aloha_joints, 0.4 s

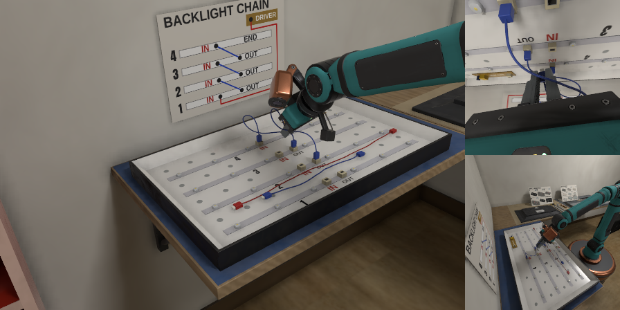R joints 27 -1 114 -2 27 -8, 684 -324 95, 57 -31 -76, 34 93 -12, 12. Camera 276 534 554, 49 -72 -48, -84 -53 -7
[0.475, -0.023, 1.988, -0.030, 0.466, -0.148, 0.11]

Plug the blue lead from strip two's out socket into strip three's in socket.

[0.462, 0.000, 2.026, 0.075, 0.414, -0.113, 0.00]
